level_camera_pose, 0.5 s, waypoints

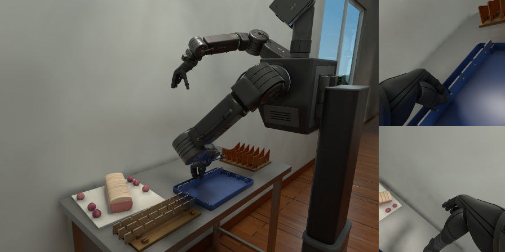R -42 88 1193, 0 100 0, -73 0 69, 81, tips 13 -10 103, 18 89 104, 3 90 105, -11 90 102, -24 88 86. L 64 532 1169, 4 100 9, 54 5 -84, 0, tips 12 -33 105, 18 -46 106, 3 -45 104, -11 -40 102, -24 -40 92. Base. Camera 572, 0 23 97, 100 -2 0
R490522548500600500427500569081t500500500i500500500m500500500r500500500l500500500 L516633542504600509554505416000t500500500i500500500m500500500r500500500l500500500 B500500500

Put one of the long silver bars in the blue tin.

L516634542504600508554505416001t500501500i500499500m500499500r500499500l500499500
